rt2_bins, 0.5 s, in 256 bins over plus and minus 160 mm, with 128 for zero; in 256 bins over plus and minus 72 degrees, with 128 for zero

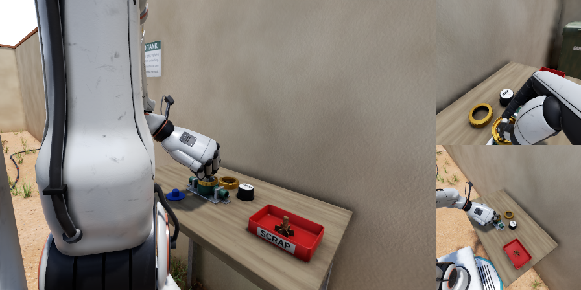R 411 261 867, 54 27 -79, 46 -89 1, 0, tips 22 49 176, 23 77 178, 9 64 90, -14 60 80, -31 60 72. Camera 6 -232 1099, 65 73 -22, 76 -65 6

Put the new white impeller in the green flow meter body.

0 127 128 118 128 128 128 255 129 129 128 128 128 128 128 128 128 127 129 127 128 128 128
